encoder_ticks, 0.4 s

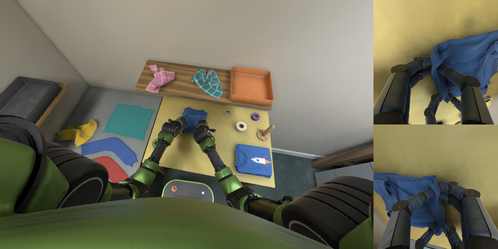R joints -31 -2 87 -37 -42 -129, 509 -30 19, 23 3 -97, -97 2 -22, 4, tips 0 -10 142, 12 12 144, -12 11 144. L joints -15 -6 91 13 -33 167, 511 84 22, 19 -13 -97, 91 -35 22, 5, tips 0 10 141, 12 -12 144, -12 -12 144. Torso joints 705. Base. Camera 95 9 911, 45 6 -89, 13 -99 0
1697,2022,3035,1629,1575,580,4,0,-10,142,12,12,144,-12,11,144,1881,1976,3088,2198,1672,3947,5,0,10,141,12,-12,144,-12,-12,144,705,0,0,2048

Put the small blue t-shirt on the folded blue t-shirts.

1702,2028,3028,1632,1578,575,0,0,2,137,12,0,141,-12,0,140,1882,1983,3080,2199,1673,3945,0,0,-4,135,12,0,140,-12,-1,140,705,0,0,2048
